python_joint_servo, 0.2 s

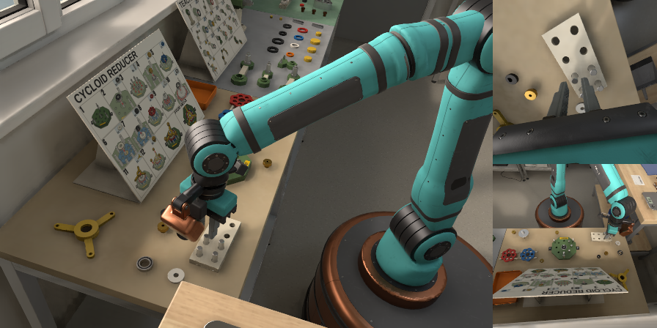R joints -29 7 110 0 63 -41, 610 305 793, 0 0 -100, -94 34 0, 23. Camera 461 851 1465, 11 -76 -64, -97 -23 10
arm.servo_j([-0.507, 0.118, 1.917, -0.001, 1.104, -0.719])
arm.gripper.move(0.023)

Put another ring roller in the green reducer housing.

arm.servo_j([-0.507, 0.129, 1.937, -0.001, 1.074, -0.719])
